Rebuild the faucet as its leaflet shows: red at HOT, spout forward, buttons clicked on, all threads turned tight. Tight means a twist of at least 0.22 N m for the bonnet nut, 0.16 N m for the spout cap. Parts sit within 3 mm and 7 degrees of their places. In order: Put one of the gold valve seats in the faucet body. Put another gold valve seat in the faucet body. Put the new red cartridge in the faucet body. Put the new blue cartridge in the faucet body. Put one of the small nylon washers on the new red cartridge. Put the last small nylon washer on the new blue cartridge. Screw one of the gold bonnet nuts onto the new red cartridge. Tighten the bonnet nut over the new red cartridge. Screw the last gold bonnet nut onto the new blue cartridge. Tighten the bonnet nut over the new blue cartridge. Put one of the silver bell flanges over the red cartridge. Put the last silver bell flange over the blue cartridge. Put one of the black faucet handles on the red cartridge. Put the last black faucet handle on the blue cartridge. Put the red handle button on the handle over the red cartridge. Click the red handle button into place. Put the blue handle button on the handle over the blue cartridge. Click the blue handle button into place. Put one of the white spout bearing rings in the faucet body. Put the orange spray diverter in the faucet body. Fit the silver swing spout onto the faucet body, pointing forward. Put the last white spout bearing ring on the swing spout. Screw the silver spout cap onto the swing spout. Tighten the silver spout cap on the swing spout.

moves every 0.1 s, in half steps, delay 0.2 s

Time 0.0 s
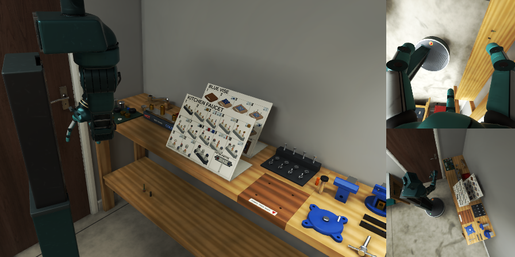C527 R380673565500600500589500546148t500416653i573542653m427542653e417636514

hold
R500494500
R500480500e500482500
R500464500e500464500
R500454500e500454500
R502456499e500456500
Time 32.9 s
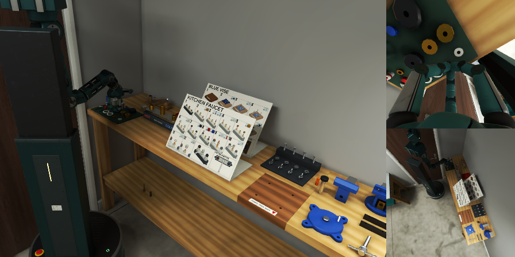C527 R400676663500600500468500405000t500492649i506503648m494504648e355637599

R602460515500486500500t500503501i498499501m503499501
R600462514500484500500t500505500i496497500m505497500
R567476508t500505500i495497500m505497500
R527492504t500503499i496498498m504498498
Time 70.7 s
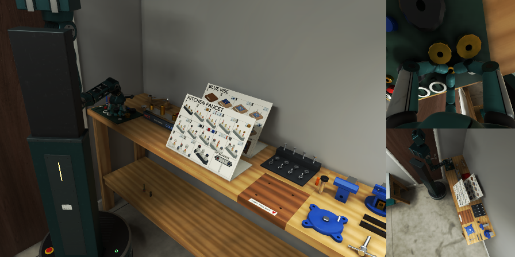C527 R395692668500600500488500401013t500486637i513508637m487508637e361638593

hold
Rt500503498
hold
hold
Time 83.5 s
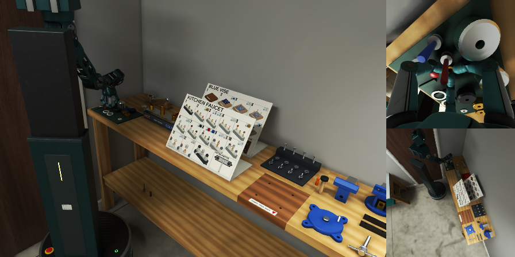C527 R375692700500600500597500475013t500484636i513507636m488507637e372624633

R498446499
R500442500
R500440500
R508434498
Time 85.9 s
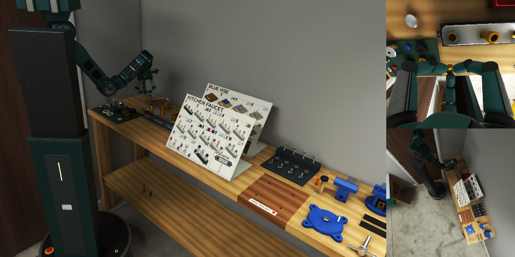C527 R442649662500600500520500402013t500484636i513507637m488507637e398624613

R563488462498528499500
R573486457500532500500
R583484451500536500500
R591482447498538499500
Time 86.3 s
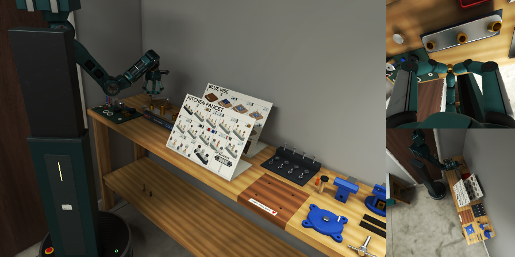C527 R456646653500600500498500400013t500484636i513507637m488507637e405621610

R591486447498536499500
R581494452501532498500
R565508461501528498500
R542536475499518497500
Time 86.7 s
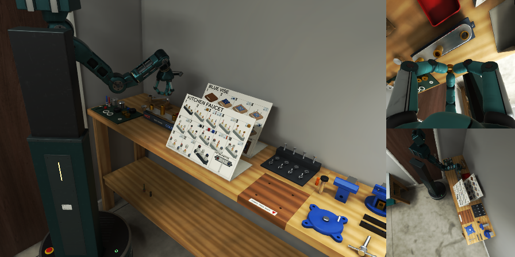C527 R475643642499600500472500404013t500484636i513507637m488507637e415615606

R522562488498508499500
R508584495
R503590499
R498574499
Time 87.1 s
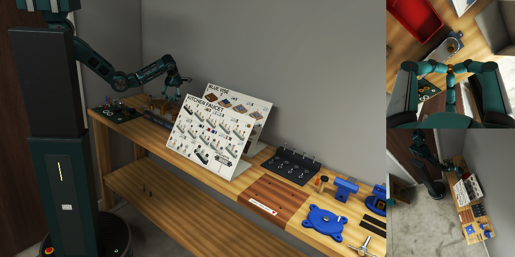C527 R483652637499600500461499408013t500484636i513507637m488507637e415615604

R499546502
R499522502
hold
R500498500501500498500
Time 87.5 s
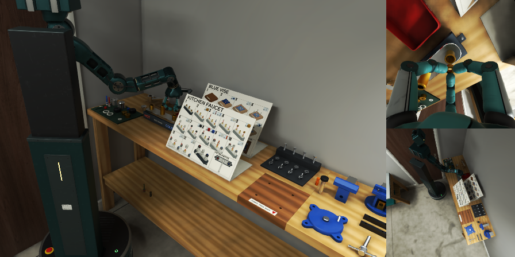C527 R483666637499600500461499408013t500484636i513507637m488507637e413617604

R500498500
hold
hold
hold
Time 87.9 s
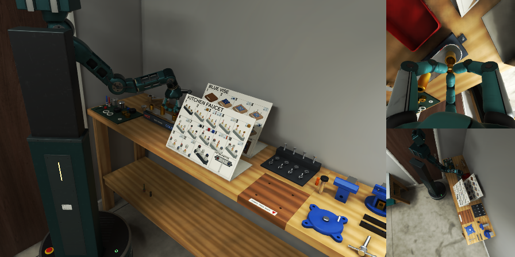C527 R483666637500600500461500408013t500484636i513507637m488507637e413617603

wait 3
R503506499
R504512500
R506514499
R506514499
R504514500
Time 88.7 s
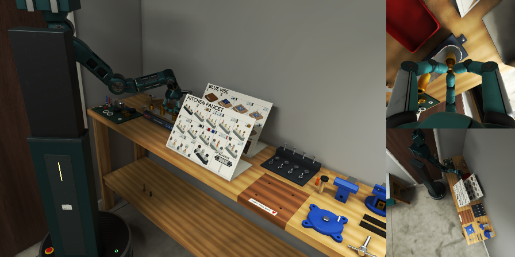C527 R484668637500600500461500408013t500484636i513507637m488507637e413617604

R502514501
R500514500
R498512499
R498508499
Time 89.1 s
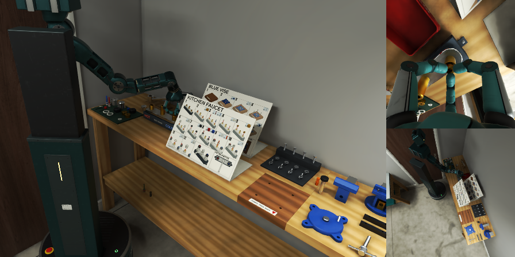C527 R484671637500600500461500408013t500484636i513507637m488507637e414616604

hold
hold
hold
Rt500502499i496498498m504498498
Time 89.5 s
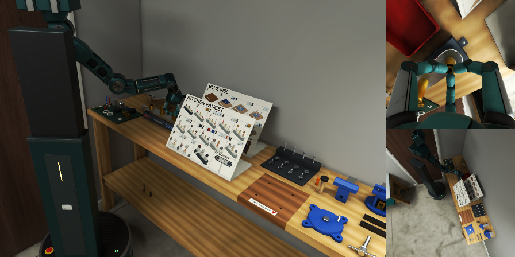C527 R484672637500600500461500408013t500484636i513507637m488507637e414616603

Rt500501500i499500500m501500500
Rt500499500i501501500m499501500
Rt500498500i502501500m498501500
Rt500497500i503502500m497502500
Rt500495500i506503500m494503500
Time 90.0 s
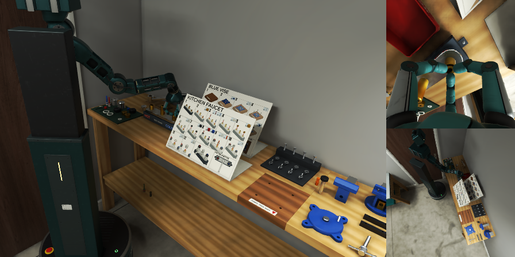C527 R484672637500600500461500408014t500483636i513508637m487507637e414616603

hold
hold
hold
hold
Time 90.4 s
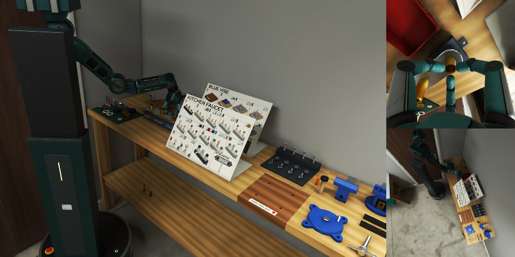C527 R484672637500600500461500408026t500479636i519511637m482510637e414616603

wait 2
R500486500
R500468500
R500442500
R500424500
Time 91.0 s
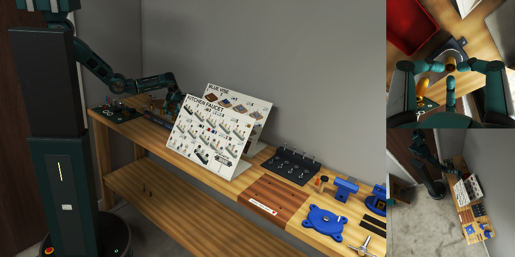C527 R484669637500600500461500408027t500478636i519511637m482511637e414616603

R500412500
R499410502
R497418501
R492432502
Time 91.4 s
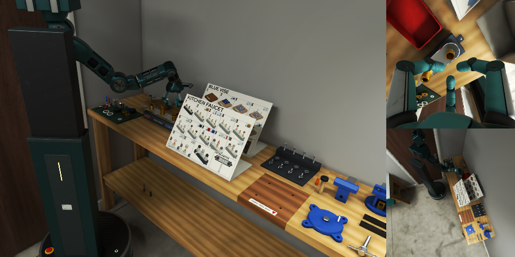C527 R484652637501600500461500408027t500478636i519511637m482511637e416614604

R476462504499498502500
R456492510499496502500
R432522513499494502500
R417538515500494500500
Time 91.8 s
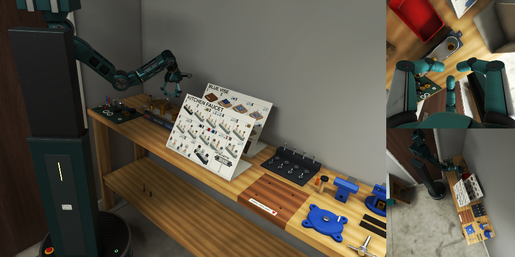C527 R479643638500600500462500407027t500478636i519511637m482511637e416614605

R414550516500494500500
R422550514500494500500
R443540511499494502500
R465526506
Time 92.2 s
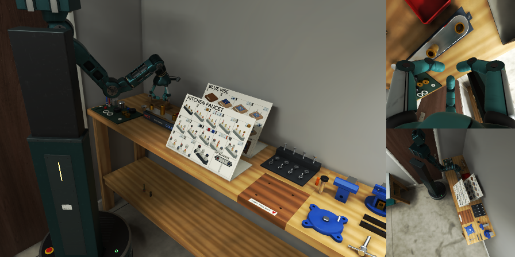C527 R462652641501600500467500406027t500478636i519511637m482511637e401625604

R485514502502498501500
hold
R500500500
hold
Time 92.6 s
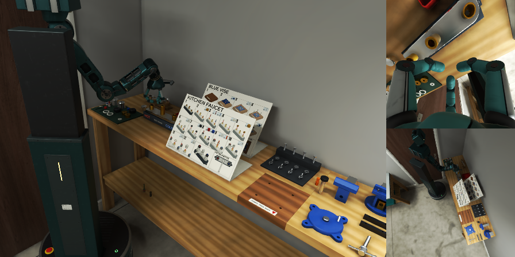C527 R457656642500600500468500405027t500478636i519511637m482511637e397628604

Rt500500501
Rt500493507i506504506m493504506
Rt500477515i523513516m477513516
Rt500452517i539522517m461522517
Rt500451510i546526509m454526509
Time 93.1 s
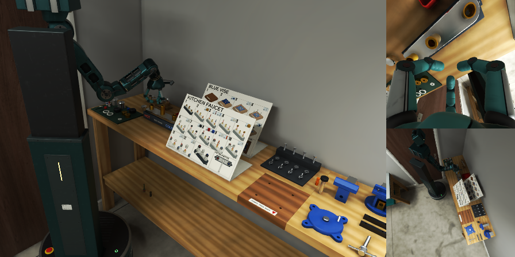C527 R457656642500600500468500405043t500470644i526515644m474515644e397628604

Rt500461501i534520501m466520501
hold
Rt500492498m493504498
Ri502501499
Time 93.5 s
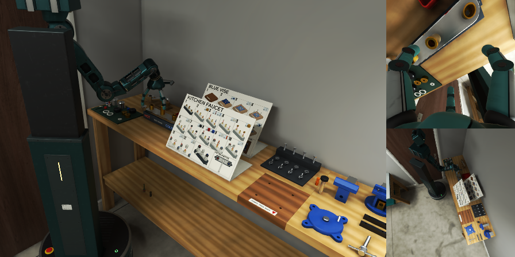C527 R458656642500600500468500405147t500418653i571541653m429541653e397628604

R499498502t500505499i498499499m501499499
R497492505t500513500i493496500m507496500
R491484511t500513500i490494500m510494500
R479488522500496500500t500510500i490494500m510494500
R468496534500494500500t500505500i491495500m510495500
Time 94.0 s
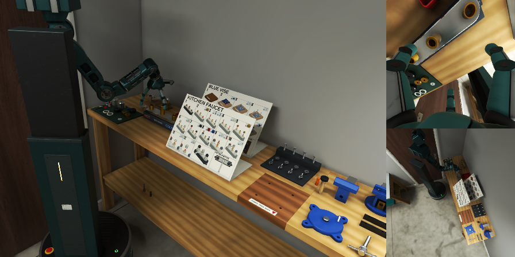C527 R457655643500600500468500405138t500425653i568539653m432539653e397627604

R461502542500494500500t500504500i491495500m510494500
R459504545500494500500t500504500i491495500m510494500
R458504547500492500500t500505500i491495500m510494500
R459504545500492500500t500507500i491495500m510494500
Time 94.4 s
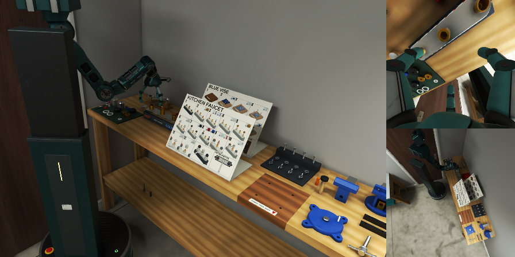C527 R450654650500600500472500404114t500433653i556532653m444532653e393628607

R462504545500494500500t500508500i490494500m510494500
R462504545500494500500t500508500i490494500m510494500
R459504545500492500500t500508500i490494500m510494500
R458504544502492501500t500508500i490494500m510494500
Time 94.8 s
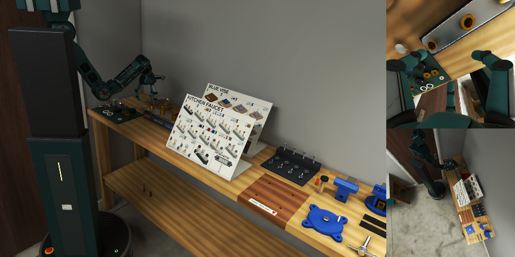C527 R442655660501600500477500403091t500442653i545526653m456525653e390629611

R459504542502494501500t500508500i489494500m511494500
R457504541500494500500t500511500i489494500m511494500
R455506540500492500500t500512500i489494500m511494500
R454506539500492500500t500512500i489493500m511494500
